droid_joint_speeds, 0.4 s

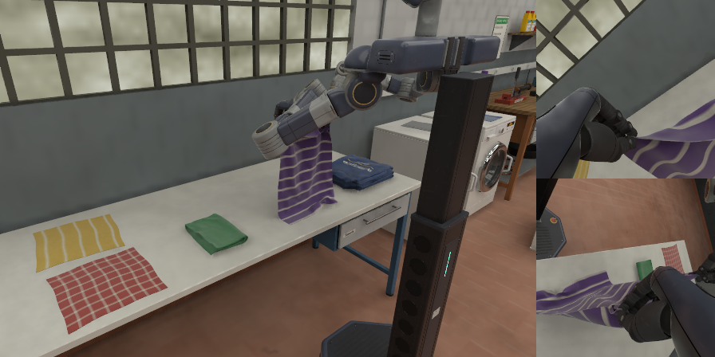R joints 37 73 -73 83 96 -88 -87, 496 -111 1192, 31 0 -95, -56 81 -18, 0, tips 15 48 121, 17 59 126, 3 55 124, -13 51 122, -28 53 109. L joints 48 60 -85 122 14 -84 62, 504 133 1226, 34 1 -94, -94 0 -34, 0, tips 14 -41 125, 21 -51 126, 4 -49 124, -12 -47 122, -28 -49 109. Torso joints 809. Base. Camera -590 1082 1611, 72 -57 -40, -62 -79 0

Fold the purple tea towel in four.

[-0.05, -0.13, -0.05, -0.20, -0.19, 0.23, -0.17, 1.00, 0.000, 0.000, 0.000, 0.000, 0.000, 0.000, 0.000, 0.000, 0.000, 0.000, 0.000, 0.000, 0.000, 0.000, 0.000, -0.03, -0.06, -0.11, -0.34, -0.09, 0.31, 0.01, 1.00, 0.000, 0.000, 0.000, 0.000, 0.000, 0.000, 0.000, 0.000, 0.000, 0.000, 0.000, 0.000, 0.000, 0.000, 0.000, -0.001, 0.000, 0.000, 0.000]
